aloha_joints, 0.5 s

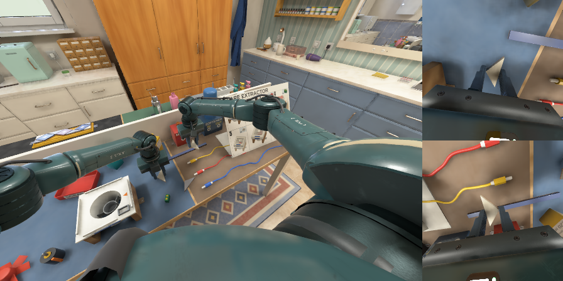R joints 76 27 -89 62 81 -79 -145, 577 -199 913, 0 -1 -100, -1 100 -1, 29. L joints 79 0 -110 56 -87 68 -125, 520 -7 858, -1 0 -100, -3 -100 0, 30. Torso joints 473. Base. Camera 101 -40 1405, 63 -35 -69, -48 -88 0
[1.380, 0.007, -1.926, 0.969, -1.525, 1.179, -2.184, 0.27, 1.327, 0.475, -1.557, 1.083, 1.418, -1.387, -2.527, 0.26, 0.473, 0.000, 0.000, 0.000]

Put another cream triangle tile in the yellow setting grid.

[1.393, 0.013, -1.923, 0.986, -1.521, 1.187, -2.155, 0.20, 1.327, 0.475, -1.557, 1.084, 1.418, -1.387, -2.526, 0.20, 0.473, 0.000, 0.000, 0.000]
